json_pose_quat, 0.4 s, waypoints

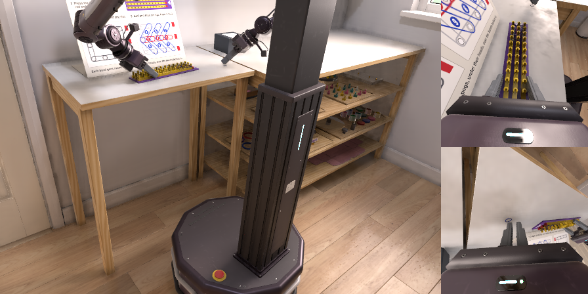R 376 -251 823, 51 47 -72, -46 86 24, 8. L 434 87 820, 0 -73 -68, -100 0 0, 50. Base. Camera -565 760 1216, 58 -63 -51, -71 -70 7
{"right": {"position": [0.376, -0.251, 0.823], "rotation": [0.317, -0.183, 0.910, 0.195], "gripper": 0.008}, "left": {"position": [0.434, 0.087, 0.820], "rotation": [0.282, 0.647, -0.649, 0.284], "gripper": 0.050}, "base": [0.000, 0.000, 0.000]}

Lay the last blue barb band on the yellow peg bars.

{"right": {"position": [0.377, -0.253, 0.817], "rotation": [0.326, -0.196, 0.910, 0.163], "gripper": 0.009}, "left": {"position": [0.430, 0.088, 0.808], "rotation": [0.275, 0.651, -0.652, 0.276]}}
